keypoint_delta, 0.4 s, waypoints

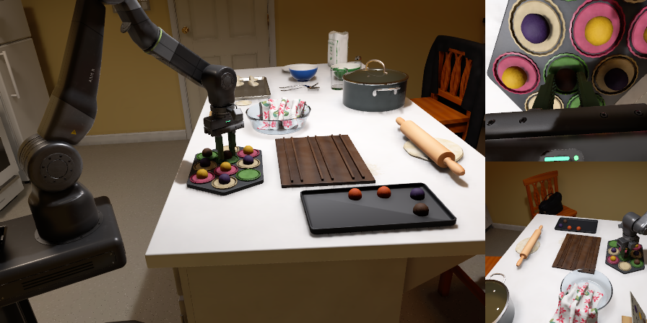R -83 467 1072, 0 100 -1, -81 -1 -58, 30. Base. Camera 503, -3 42 91, 100 7 0

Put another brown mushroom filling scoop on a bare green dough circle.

R500504500510499507491499494 B500500500
